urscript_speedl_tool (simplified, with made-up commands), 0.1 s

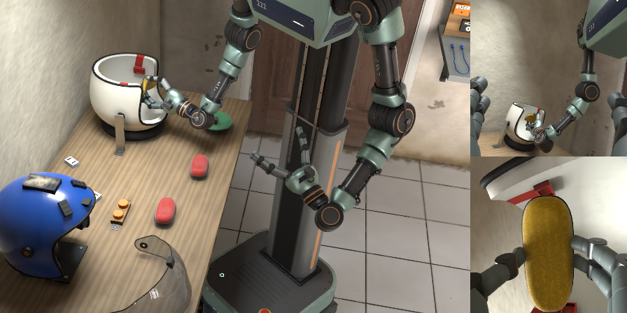R -226 1141 1810, -84 -17 52, -25 96 -10, 45, tips 0 -31 145, 12 30 146, -12 32 146. L 183 977 1300, -58 -47 67, 81 -21 55, 126, tips 0 75 145, 12 -74 147, -12 -74 147. Base. Camera 1321, 4 62 78, 100 -7 0

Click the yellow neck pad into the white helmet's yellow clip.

right: speedl(in_tool([-0.027, 0.016, 0.053, 0.01, -0.11, -0.08]), a=5)
right: rq_move(194)
right: set_thumb([0.000, 0.000, 0.000])
right: set_index([0.000, 0.000, 0.000])
right: set_middle([0.000, 0.000, 0.000])
left: speedl(in_tool([0.000, 0.000, 0.000, 0.00, 0.00, 0.00]), a=5)
left: rq_move(0)
left: set_thumb([0.000, 0.000, 0.000])
left: set_index([0.000, 0.000, 0.000])
left: set_middle([0.000, 0.000, 0.000])
set_base([0.000, 0.000, 0.00])
